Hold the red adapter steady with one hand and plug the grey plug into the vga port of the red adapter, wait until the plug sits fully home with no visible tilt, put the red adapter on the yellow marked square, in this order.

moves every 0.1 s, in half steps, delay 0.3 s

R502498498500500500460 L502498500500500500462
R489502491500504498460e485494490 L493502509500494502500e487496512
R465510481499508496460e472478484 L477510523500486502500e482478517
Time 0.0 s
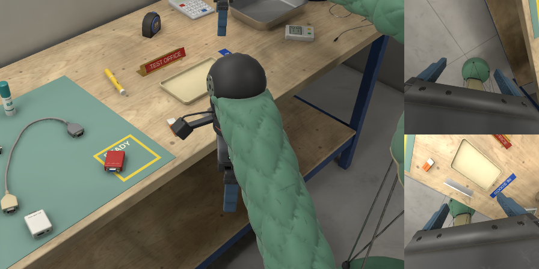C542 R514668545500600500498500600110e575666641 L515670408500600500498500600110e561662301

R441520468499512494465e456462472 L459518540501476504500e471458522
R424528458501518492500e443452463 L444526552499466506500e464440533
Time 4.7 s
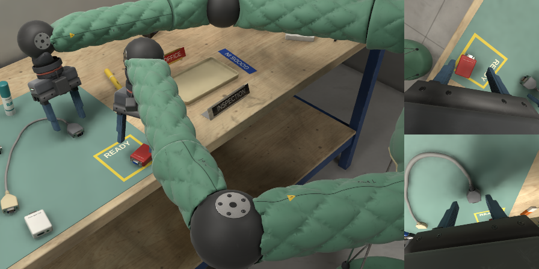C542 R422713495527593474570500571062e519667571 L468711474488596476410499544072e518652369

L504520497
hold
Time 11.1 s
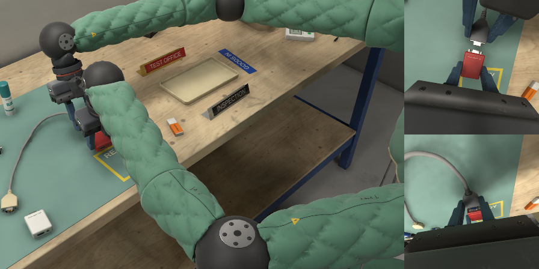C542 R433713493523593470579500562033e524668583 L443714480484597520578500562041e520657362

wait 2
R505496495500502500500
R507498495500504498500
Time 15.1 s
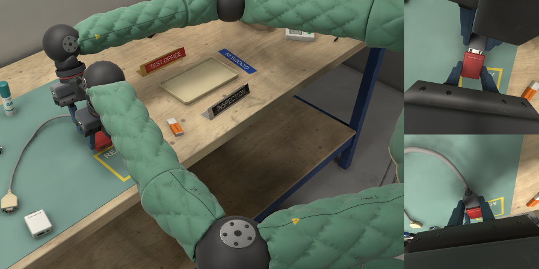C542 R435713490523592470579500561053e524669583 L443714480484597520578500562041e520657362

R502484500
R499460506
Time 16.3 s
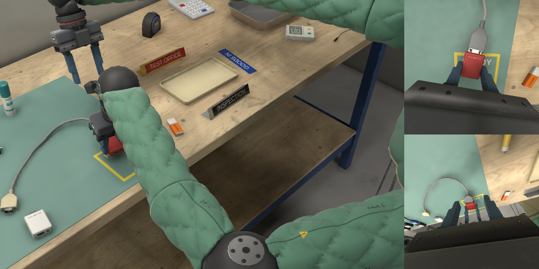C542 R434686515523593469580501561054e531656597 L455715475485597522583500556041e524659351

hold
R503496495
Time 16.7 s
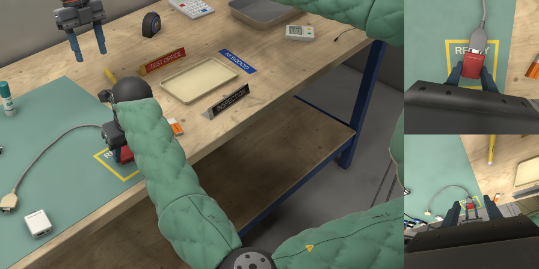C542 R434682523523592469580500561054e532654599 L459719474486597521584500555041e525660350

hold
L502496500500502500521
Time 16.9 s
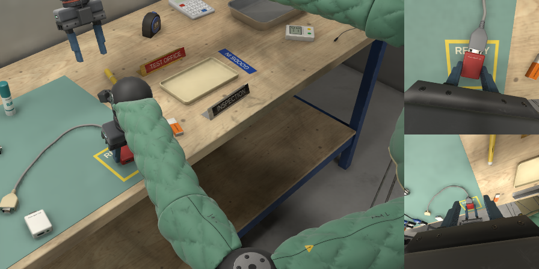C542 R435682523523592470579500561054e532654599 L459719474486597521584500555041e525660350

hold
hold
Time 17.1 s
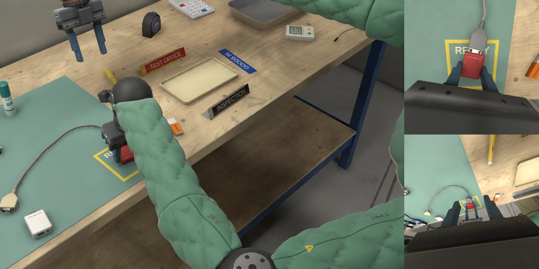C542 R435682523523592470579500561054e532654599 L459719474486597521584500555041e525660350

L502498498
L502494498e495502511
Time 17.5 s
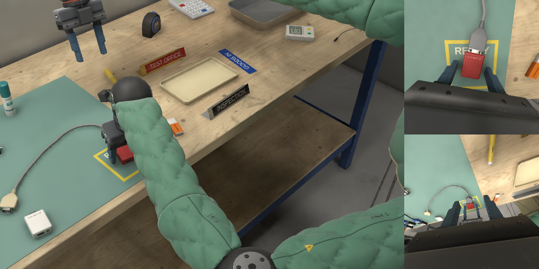C542 R435682523523592470579500561054e532654599 L459719474486597521584500554062e525660350

L511428476
L515416464
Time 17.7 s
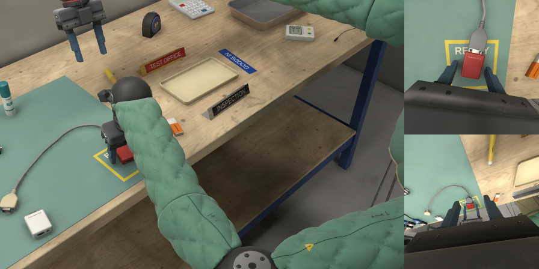C542 R434682523523592470579500561054e532654599 L459717474486597521584500554062e525658350

L516418451
L517424447
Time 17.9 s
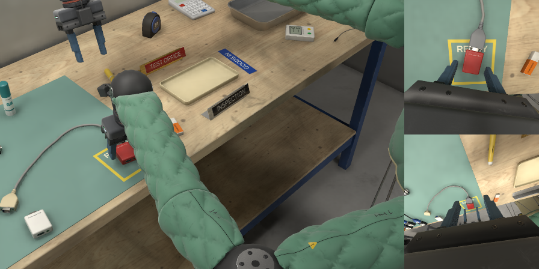C542 R434682523523592470579500561054e532655599 L460710472486597522584500554062e526655347

L516438453
L513452464
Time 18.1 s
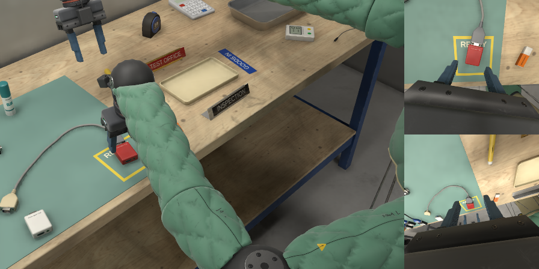C542 R435682523523592470579500561054e532655599 L461701467486597522584500554062e528651343

L507474477
hold
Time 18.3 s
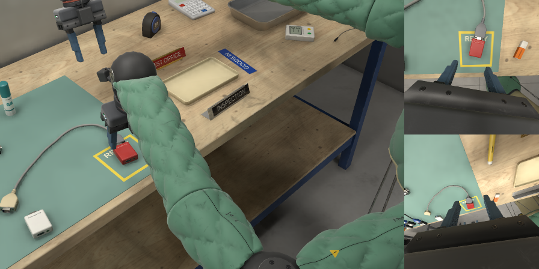C542 R435682523523593470579500561054e532655599 L463694462486597522584500554062e531648339

hold
L502496500
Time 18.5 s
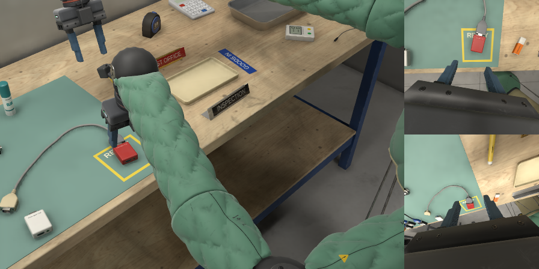C542 R435682523523592470579500561054e532655599 L464691460486597522584500554062e532647337

hold
hold
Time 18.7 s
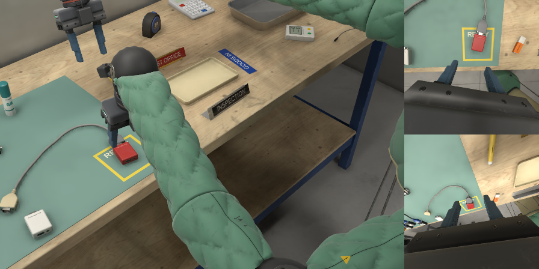C542 R434682523523592470579500561054e532655599 L464691460486597521584500554062e532647337

hold
hold
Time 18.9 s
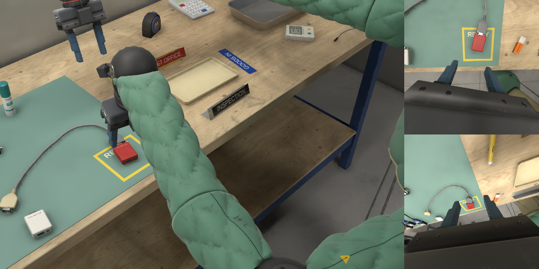C542 R434682523523592470579500561054e532655599 L464691460486597521584500554062e532647337

hold
hold
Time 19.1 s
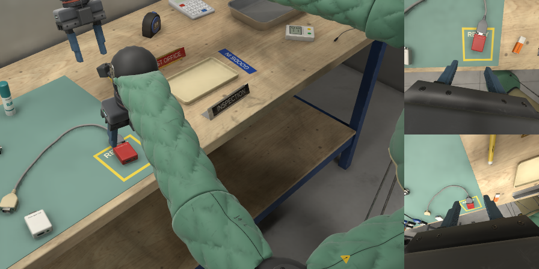C542 R435682523523592470579500561054e532655599 L464691460486597521584500554062e532647337

hold
hold
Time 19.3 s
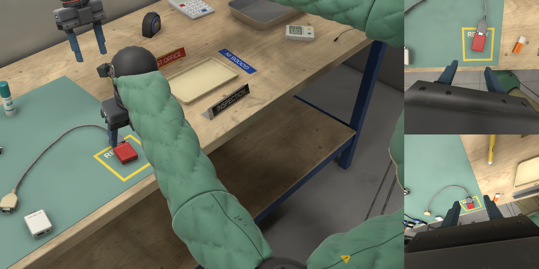C542 R435682523523592470579500561054e532655599 L464691460486597521584500554062e532647337

hold
hold
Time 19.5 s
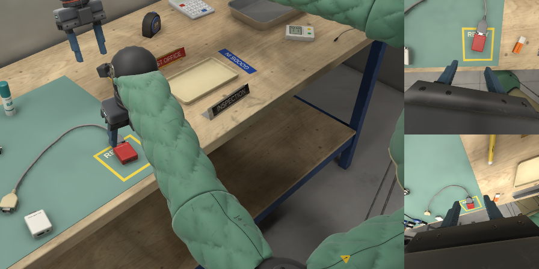C542 R435682523523592470579500561054e532655599 L464691460486597521584500554062e532647337

hold
hold
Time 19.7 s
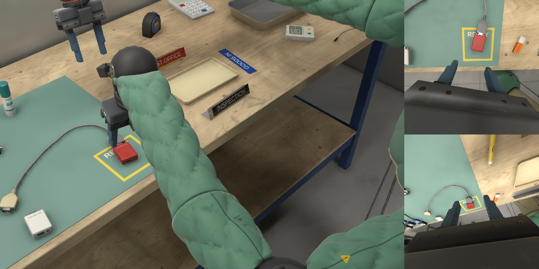C542 R435682523523592470579500561054e532655599 L464691460486597521584500554062e532647337

done
